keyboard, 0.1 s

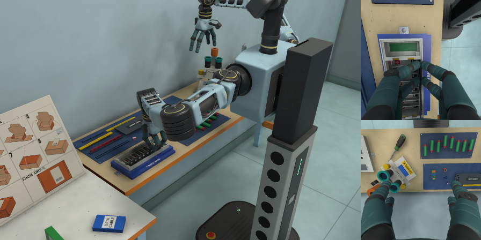R 127 584 1685, 0 100 0, -66 0 -75, 112, tips 19 -66 131, 19 66 131, -19 66 131, -19 -66 131. L -68 843 1220, 15 99 5, 73 -7 -68, 0, tips 19 7 131, 19 -8 131, -19 -7 130, -19 7 130. Base. Camera 901, 2 51 86, 100 -3 0

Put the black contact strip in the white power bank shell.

-
